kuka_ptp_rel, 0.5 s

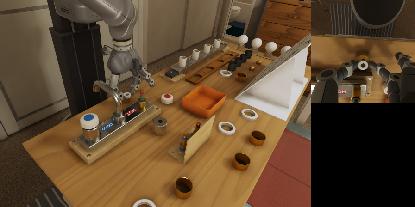R joints 75 67 65 124 -99 65 -70, 463 -136 41, 0 4 -100, -5 100 4, 29, tips 0 -28 176, 30 95 177, 0 25 178, -30 106 171. Torso joints 801. Base. Camera 956 -540 468, -53 61 -60, 73 68 4

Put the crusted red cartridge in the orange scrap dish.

PTP_REL {A1 2.68, A2 -2.53, A3 5.63, A4 -1.18, A5 6.47, A6 3.37, A7 -4.97}
GRIP(25.9)
SET_thumb({thumb_x 0.0, thumb_y 1.8, thumb_z -0.4})
SET_index({index_x 0.0, index_y 30.0, index_z -19.4})
SET_middle({middle_x 0.0, middle_y -2.7, middle_z -0.4})
SET_ring({ring_x 0.0, ring_y 17.0, ring_z -13.9})
